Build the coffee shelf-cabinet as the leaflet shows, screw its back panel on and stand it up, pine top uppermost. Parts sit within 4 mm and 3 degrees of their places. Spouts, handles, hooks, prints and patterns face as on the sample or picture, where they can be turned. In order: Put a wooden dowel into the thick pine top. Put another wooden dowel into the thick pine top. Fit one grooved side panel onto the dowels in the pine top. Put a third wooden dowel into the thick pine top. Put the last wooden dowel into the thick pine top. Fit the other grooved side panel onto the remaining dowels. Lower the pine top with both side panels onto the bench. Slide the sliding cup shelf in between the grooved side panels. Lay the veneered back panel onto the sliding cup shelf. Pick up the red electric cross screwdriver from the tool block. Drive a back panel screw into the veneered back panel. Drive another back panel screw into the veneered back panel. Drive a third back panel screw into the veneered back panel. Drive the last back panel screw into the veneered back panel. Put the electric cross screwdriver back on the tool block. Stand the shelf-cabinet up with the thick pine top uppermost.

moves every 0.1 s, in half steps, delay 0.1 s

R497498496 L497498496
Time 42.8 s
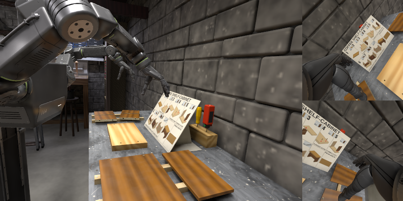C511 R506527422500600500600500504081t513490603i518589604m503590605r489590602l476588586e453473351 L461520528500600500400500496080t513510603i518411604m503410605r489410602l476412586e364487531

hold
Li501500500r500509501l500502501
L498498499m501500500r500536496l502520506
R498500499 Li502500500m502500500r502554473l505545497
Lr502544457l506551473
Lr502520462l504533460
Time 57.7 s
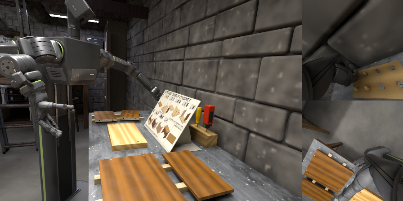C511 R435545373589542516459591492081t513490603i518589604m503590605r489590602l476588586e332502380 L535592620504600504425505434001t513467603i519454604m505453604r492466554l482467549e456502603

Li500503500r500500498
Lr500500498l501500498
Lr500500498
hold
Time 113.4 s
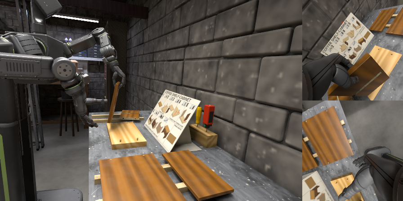C511 R455545402565542563470591471081t513490603i518589604m503590605r489590602l476588586e364502352 L454530492480598501402480498011t513471603i517448605m503448605r489448602l477427592e410450556

L529500441499554493500t502476489i500514495m501507498e522522471
L528500442499552493500e522524471
L528502442497552494500i500515495e521528473
L528500442497554494500
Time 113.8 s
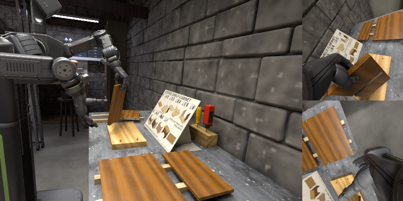C511 R454545402565542563470591471081t513490603i518589604m503590605r489590602l476588586e364502352 L459530482485599507406483529010t513471603i517448605m504448605r489447602l477427592e414454551

L528502442497554494500i499514495
L530500443497554494500t501478490m500506498
L530500443496554495500t501479491i499513496
L530500443496554495500
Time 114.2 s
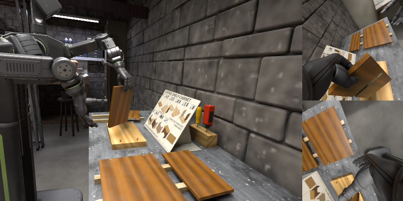C511 R454545402565542563470591471081t513490603i518589604m503590605r489590602l476588586e364502352 L465531471490599509420487558010t512471603i517448605m504448605r489447602l477427592e418461546

L528500442496554495500i500512496
L528502442496554495500t501480492
L528500442496554495500t501482493i500511496m500505498r501501500l500499500
L527500444494552495500e519576447
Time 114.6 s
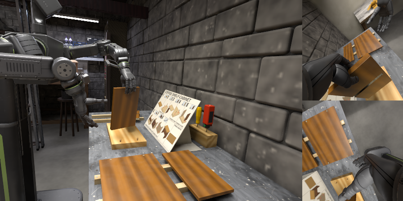C511 R455545402565542563470591471081t513490603i518589604m503590605r489590602l476588586e364502352 L470532461495599510443490581011t512472604i517448606m504448606r489447602l477427592e422471541

L524500449496548495500i500510496e514576444
L519502460495538497500l500499500e510562447
L513500471496528498500e505538451
L506498485499516497500t502480492e501516469
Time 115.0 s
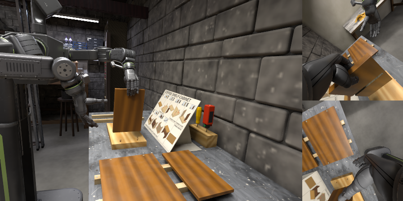C511 R455545401565542563470591471081t513490603i518589604m503590605r489590602l476588586e364502352 L475532452499600507466493594011t512472604i518448605m503448606r490447602l476426592e424483532

Lt502479491i499511496e500502482
Li499512496m500506498r500502499
Lt502479491
hold
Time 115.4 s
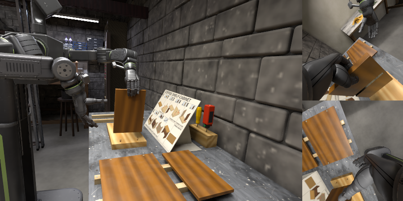C511 R454545402565542563470591471081t513490603i518589604m503590605r489590602l476588586e364502352 L476533451500600507471493595011t513471604i517448605m503448606r490447602l476426592e425485528

hold
hold
hold
L495496504
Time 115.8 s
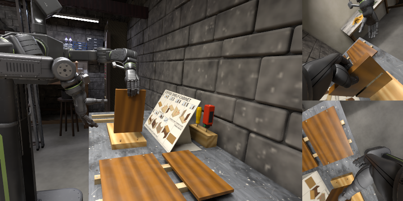C511 R455546402565542563470591471081t513490603i518589604m503590605r489590602l476588586e364502352 L476533451500600507471493595011t513471604i517448605m503448606r490447602l476426592e425485528

hold
Lt502480492i500512496r500501500
hold
hold
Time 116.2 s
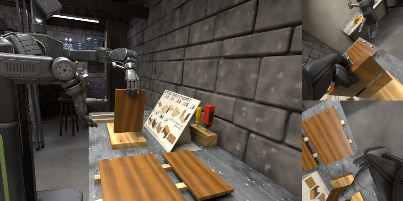C511 R454545402565542563470591471081t513490603i518589604m503590605r489590602l476588586e364502352 L476533451501600507471493595011t513471604i518448605m503448606r490447602l476426592e425485529

L494510503491500495500
L493522505484500492500
L493530505484498492500t502481492i499511496
L495526504488498494500
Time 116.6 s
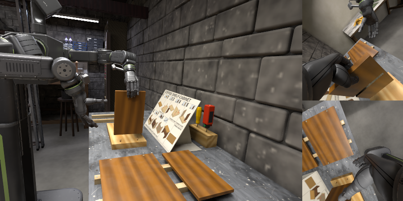C511 R454546401565542563470591471081t513490603i518589604m503590605r489590602l476588586e364502352 L476535451503600502471499596011t513471604i518448605m503448606r490447602l476426592e425486532

L495516502
hold
hold
hold
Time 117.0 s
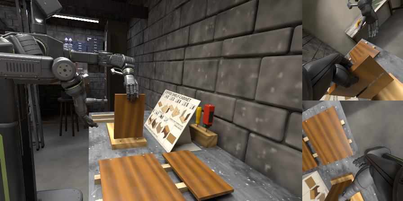C511 R455546402565542563470591471081t513490603i518589604m503590605r489590602l476588586e364502352 L475539451505600498470503595011t513471604i518448605m503448606r490447602l476426592e424489535

hold
L502496496500502500500
L506496492
L505496491
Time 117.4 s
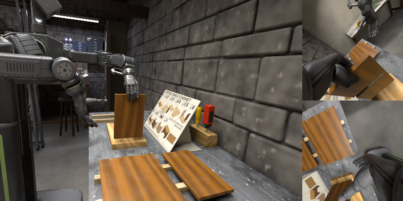C511 R454545402565542563470591471081t513490603i518589604m503590605r489590602l476588586e364502352 L476539451505600498470503595011t513471604i518448605m503448606r490447602l476426592e424490535

hold
hold
L496496503
hold
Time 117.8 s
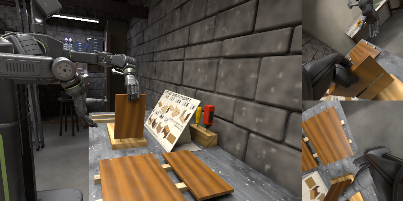C511 R455546401565542563470591471081t513490603i518589604m503590605r489590602l476588586e364502352 L477539449505600498471503596011t513471604i518448605m503448606r490447602l476426592e425490532

hold
hold
L495496509496500498500
L494496515492500498500
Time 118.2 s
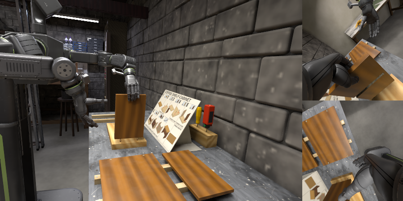C511 R455546402565542563470591471081t513490603i518589604m503590605r489590602l476588586e364502352 L477539449505600498471503596011t513471604i518448605m503448606r490447602l476426592e425490532

L494496515492500498500
hold
hold
hold
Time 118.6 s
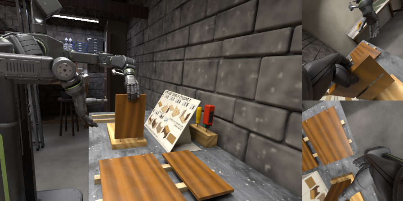C511 R454545402565542563470591471081t513490603i518589604m503590605r489590602l476588586e364502352 L476539451506600494471507595011t513471604i518448605m503448606r490447602l476426592e424491536

hold
hold
hold
L498496504
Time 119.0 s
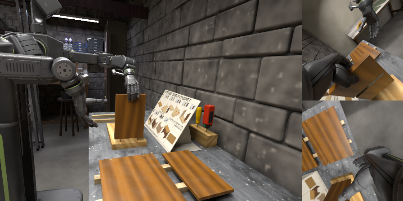C511 R454546401565542563470591471081t513490603i518589604m503590605r489590602l476588586e364502352 L476539451506600494471507595011t513471604i518448605m503448606r490447602l476426592e424491536

L498498504
hold
hold
L496500503
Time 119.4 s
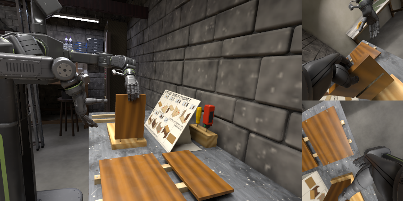C511 R455546402565542563470591471081t513490603i518589604m503590605r489590602l476588586e364502352 L477539451506600494471507595011t513471604i518448605m503448606r490447602l476426592e424491536

L496502503t501482492m501507496
L496506503
L497506501
Lt502479491i499512496m500507497
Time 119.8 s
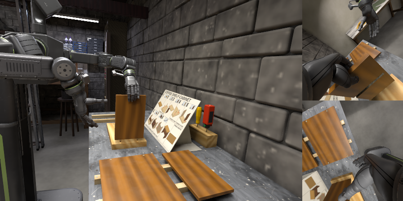C511 R454545402565542563470591471081t513490603i518589604m503590605r489590602l476588586e364502352 L477540451506600494471507595011t513471604i518448605m504448605r490447602l476426592e424492536

Lt502477490i499513495
Lt502476489i499514495m500508497
L498498504
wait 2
L496504503t502478490
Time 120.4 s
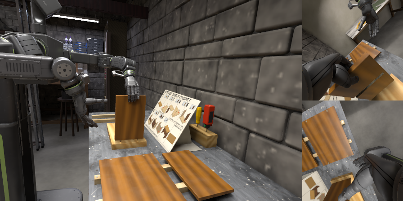C511 R454545402565542563470591471081t513490603i518589604m503590605r489590602l476588586e364502352 L477540451506600494471507595010t513471603i517448605m503448605r490447602l476426592e424492536

L496510503
L497516501
L499518502
L501520503
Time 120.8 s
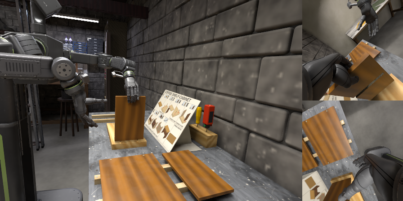C511 R454545402565542563470591471081t513490603i518589604m503590605r489590602l476588586e364502352 L476542451506600494471507595010t513471603i517448605m503448605r490447602l476426592e424493536

L501522503t501480491i499513495
hold
hold
L503514504t502476489i500514495
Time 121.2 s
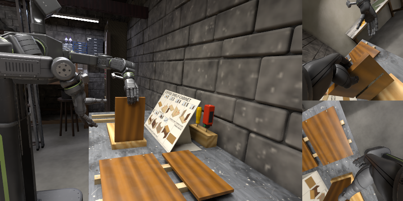C511 R454545402565542563470591471081t513490603i518589604m503590605r489590602l476588586e365502352 L476543451506600494471508595010t513471603i517448605m503448605r490447602l476426592e424495535

Lt503474488i500515495l501500500
Li500515494m500508496
Lt502480492i500512496m500507498
L499506502t500493498i500504499m500502499l499500500
L496500503t500501500i500499500m500499500r500499500
L496498500t500501500m500499500r500498500l499498500
Lt500502500i500498500m500498500r500497500l500497499
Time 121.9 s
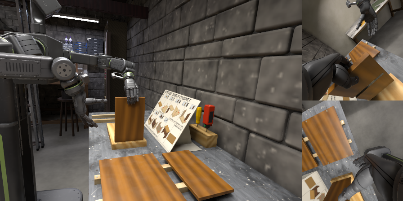C511 R454546401565542563470591471081t513490603i518589604m503590605r489590602l476588586e365502352 L476543451506600494471507595013t513473603i517447605m503447605r490447602l476427592e424495536

L496498498t500502500i500498500m500498500r500497500l500496499
L496492498t500506500i500494500m500494500r500494500l500494498
L496476498t500509501i500493500m500493500r500494500l500495498
L498456499l500497499
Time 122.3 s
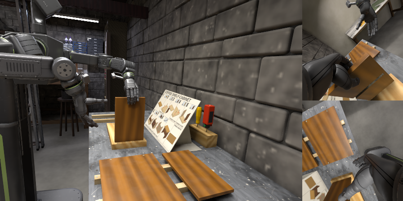C511 R454545402565542563470591471081t513490603i518589604m503590605r489590602l476588586e364502352 L476543451506600494471507595021t513477604i517443605m503443605r490442602l476421590e424494536

L497440501l501500500
L498438504l500502501
L496454512l500503501
L494474520l500504501
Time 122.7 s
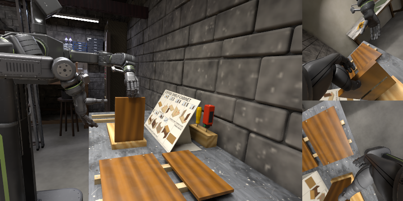C511 R454545402565542563470591471081t513490603i518589604m503590605r489590602l476588586e364502352 L476534451506600494471507595031t513483604i517439605m503439605r490438602l477421590e424490536

L493492530l500504501
L492502537l500504501
L495508531l500504501
L495512518
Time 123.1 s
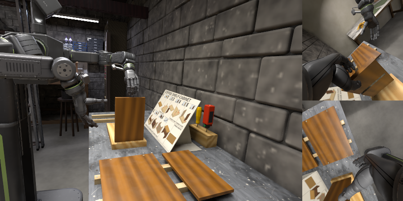C511 R454545402565542563470591471081t513490603i518589604m503590605r489590602l476588586e364502352 L475532455506600494471507595032t513483604i517439605m503439605r490438602l477426592e424489540

L497516505l500502500
L497520501l500502500
L497520501l500505500
L496520503l500506500
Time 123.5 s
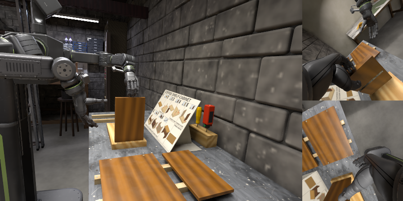C511 R454545401565542563470591471081t513490603i518589604m503590605r489590602l476588586e364502352 L475535457506600494471507595032t513483604i517439605m503439605r490438602l477429592e424491542

L496524503l500506500e498508499
L498528504e500508496
L499530502i501499501
L499532502
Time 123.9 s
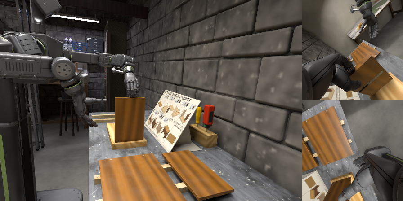C511 R454545402565542563470591471081t513490603i518589604m503590605r489590602l476588586e365502352 L475536457507599492471509595031t513483604i516439604m503439605r490438602l477436592e424491542

Lm501499501
Li502498502m501498501
Li502497502
Li503496503m500497502
